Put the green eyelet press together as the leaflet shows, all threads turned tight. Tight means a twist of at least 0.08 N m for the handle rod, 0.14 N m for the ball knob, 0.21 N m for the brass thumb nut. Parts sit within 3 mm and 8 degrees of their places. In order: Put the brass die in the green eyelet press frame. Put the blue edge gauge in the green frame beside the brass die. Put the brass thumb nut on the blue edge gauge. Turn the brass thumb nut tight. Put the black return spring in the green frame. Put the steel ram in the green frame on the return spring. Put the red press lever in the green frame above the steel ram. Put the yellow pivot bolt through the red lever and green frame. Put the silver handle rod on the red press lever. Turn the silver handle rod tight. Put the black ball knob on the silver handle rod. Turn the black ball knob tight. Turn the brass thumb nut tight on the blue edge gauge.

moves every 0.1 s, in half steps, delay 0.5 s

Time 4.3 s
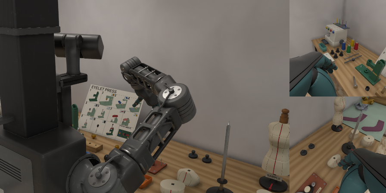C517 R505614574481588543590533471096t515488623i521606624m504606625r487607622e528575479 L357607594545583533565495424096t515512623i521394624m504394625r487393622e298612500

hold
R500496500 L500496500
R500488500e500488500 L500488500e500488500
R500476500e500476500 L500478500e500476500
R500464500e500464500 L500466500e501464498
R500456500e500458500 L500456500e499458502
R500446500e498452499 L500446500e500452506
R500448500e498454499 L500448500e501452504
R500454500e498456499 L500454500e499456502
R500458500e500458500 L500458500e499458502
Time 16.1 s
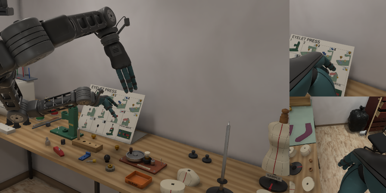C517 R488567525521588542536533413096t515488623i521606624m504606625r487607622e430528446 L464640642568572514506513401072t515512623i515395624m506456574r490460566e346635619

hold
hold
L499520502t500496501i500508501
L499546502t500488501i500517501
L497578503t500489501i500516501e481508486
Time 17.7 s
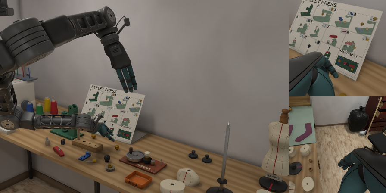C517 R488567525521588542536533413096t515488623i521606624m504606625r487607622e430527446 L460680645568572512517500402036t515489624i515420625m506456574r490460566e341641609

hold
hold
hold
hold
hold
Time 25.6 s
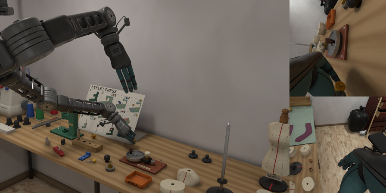C517 R488567525521588542536533413096t515488623i521606624m504606625r487607622e430527446 L487689657559577525462500592009t515471624i516437625m506456566r490459558e380621626

L414478479473462519500
L403480475468456521500
L407478475466454521500
L414478474465452523500
L417482478465452523500
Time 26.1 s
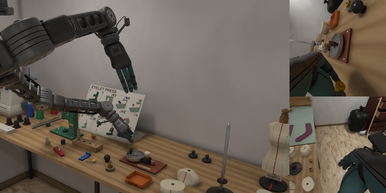C517 R488567525521588542536533413096t515488623i521606624m504606625r487607622e430527446 L483686656555579525455503589009t515471624i516437625m506455564r490458556e374622628

L420484481466452521500e436422536
L424486482467450517500e442422530
L424486480469448513500e431458505
L423486478472446510500e413500476
L421488479472442508500e403524456
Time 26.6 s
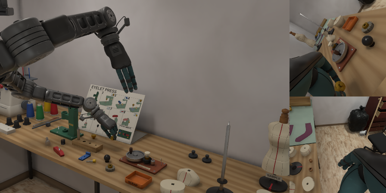C517 R488567525521588542536534413096t515488623i521606624m504606625r487607622e430527446 L456680649527595517419512558009t515471624i516437625m506455564r490458556e342609642

L423486484473440506500
L425486491473442506500
L425488493475442507500
L424490495475442505500
L423492498477440499500
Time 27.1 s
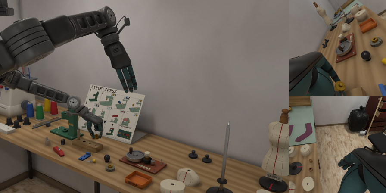C517 R488567525521588542536533413096t515488623i521606624m504606625r487607622e430527446 L436676643512599500401512511009t515471624i516437625m506455564r490458556e322602641

L420494508479440493500
L420498514482440490500
L425500524485440489500
L428504534485440487500
L433508546485442487500e485522409
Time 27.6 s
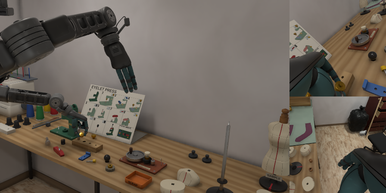C517 R488567525521588542536534413096t515488623i521606624m504606625r487607622e430528446 L417673641513598485408506462009t515471624i516437625m506455564r490458556e303611625

L437510553485442487500e497522424
L443512561488442484500e514532429
L450516566492442480500e529544428
L453520569495444475500e543550432
L457520575501444471500e545546443
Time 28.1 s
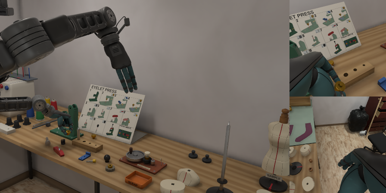C517 R488567525521588542536533413096t515488623i521606624m504606625r487607622e430528446 L398673647532593482442504418009t515471624i516437625m506455564r490458556e289620594

L456522578502446469500e538534466
L455524582503446470500e536528484
L457524587503448470500e543532497
L468524586503452472500e553538506
L490520579503464478500e562540518
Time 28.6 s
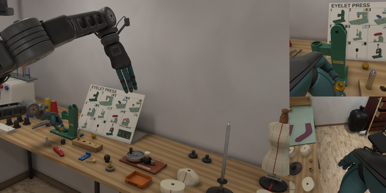C517 R488567525521588542536533413096t515488623i521606624m504606625r487607622e430528446 L383677666557582500496503400009t515471624i516437625m506455564r490458556e296631573

L514516568502476486500e568538524
L530510551502488494500e559530525
L531506535e542520526
L519502519e522510516
Le509504505
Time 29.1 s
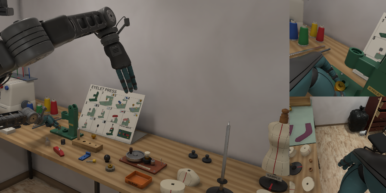C517 R488567525521588542536533413096t515488623i521606624m504606625r487607622e430528446 L375683687570566527536500407009t515471624i516437625m506455564r490458556e304637572

hold
hold
L500502500
L502506501
L502512501
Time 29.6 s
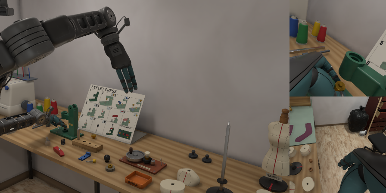C517 R488567525521588542536533413096t515488623i521606624m504606625r487607622e430528446 L380684697570563533543499410009t515471624i516437625m506455564r490458556e316643578

L502516501
L500516500
L500514500
L500514500
L500512500
hold
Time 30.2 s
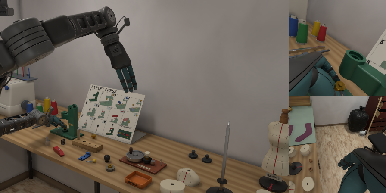C517 R488567525521588542536533413096t515488623i521606624m504606625r487607622e430528446 L381686697570563533543500410009t515471624i516437625m506455564r490458556e317644578

hold
Lt502491498i501509498m500500499r500499499
L500502500t500497499i500503499m500500499r500500499
Lt500501500i500499500m500500501r500501500
L499500497t500503500i500496500m500500501r500501501
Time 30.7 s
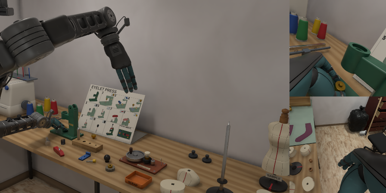C517 R488567525521588542536533413096t515488623i521606624m504606625r487607622e430528446 L381689697570563533543500410009t515471624i516437625m506455564r490458556e318644578

L492488493t500504500i500494500r500500501
L484474484499502502500t500516500i500482500m500499503r500501504
L484466459505516512500t500513500m500501507r500501505e437470486
L492464432509530524500i500489500m500502508r500502506e413452485
L503472413514544536500i499498500m500502507r500501506
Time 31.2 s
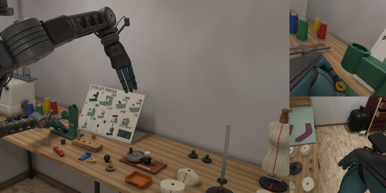C517 R488567525521588542536533413096t515488623i521606624m504606625r487607622e430528446 L381689697570563533543500410012t515473625i516437625m507455563r490458556e318644578

L514480404516552543500m500500504
L518484405515554545500r500500503
L517484409518556543500
L516486411520558542500
L517488413521560538500
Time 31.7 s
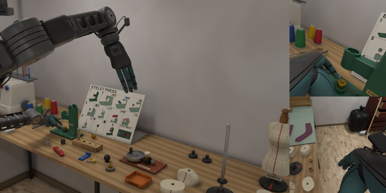C517 R488567525521588542536533413096t515488623i521606624m504606625r487607622e430527446 L378683687566570527530508405033t515486625i516419626m507457571r490460562e307639575

L517488415522560536500
L517488419522560536500
L523490421525560533500e475446540
L531492422526560531500e489476520
L541494425527560527500e500494519
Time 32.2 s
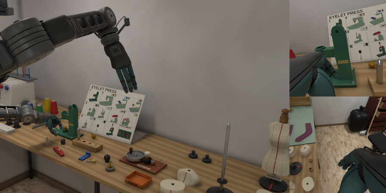C517 R488567525521588542536533413096t515488623i521606624m504606625r487607622e430527446 L381679662543589512474525407034t515487625i515420626m507456574r490460566e287621577

L550498430528562526500e509496545
L561502442528564526500e521494584
L569506449528564526500e539492615
L579508458529564520500e557492630
L586512469531564516500
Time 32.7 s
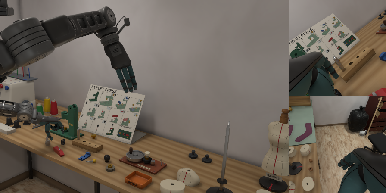C517 R488567525521588542536533413096t515488623i521606624m504606625r487607622e430527446 L386677641521596516423526441034t515487625i515420626m507456574r490460566e278607586

L590516474529564514500
L596518476528562511500
L590524481524556510500
L580530488520546509500
L551534499513528506500
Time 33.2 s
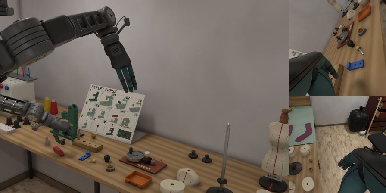C517 R488567525521588542536533413096t515488623i521606624m504606625r487607622e430527446 L404678627515594532401515500034t516487625i515420626m507456574r490460566e286606608

L525534506
L507524504500502500500
hold
hold
hold
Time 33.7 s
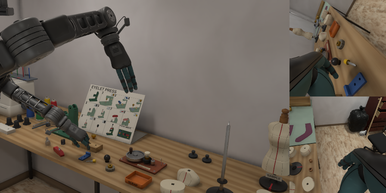C517 R488567525521588542536533413096t515488623i521606624m504606625r487607622e430527446 L427684623524587544413500548034t516487625i515420626m507456574r490460566e315603637

L501510504t499495500i500505500
L505518510
L507522511i500506500
L507522511t500496500i500506500
L503524509t500496500i500507500
